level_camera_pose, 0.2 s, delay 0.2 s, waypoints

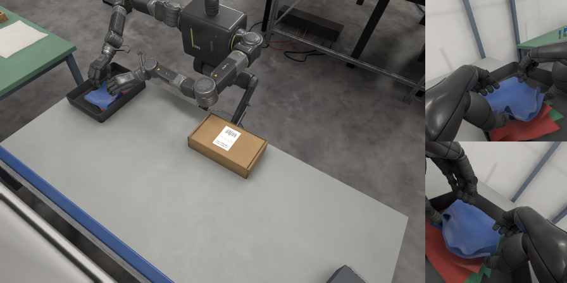R -520 984 1079, -9 91 -42, -47 -40 -79, 50, tips 15 14 124, 21 79 125, 4 80 125, -12 80 122, -28 82 109. L -439 962 1023, -58 81 14, 72 41 57, 50, tips 15 -14 124, 21 -79 125, 4 -79 125, -12 -79 122, -28 -82 109. Base. Camera 1883, 2 80 59, 100 -3 0
R370746520491591458453460421050t500500500i500500500m500500500r500500500l500500500 L390740506442581514572541557050t500500500i500500500m500500500r500500500l500500500 B500500500

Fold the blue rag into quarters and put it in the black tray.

R370746520492591460453461421050t500499500i500501500l500499500 L390740506443581514572541557050t500501500i500499500m500499500l500501500
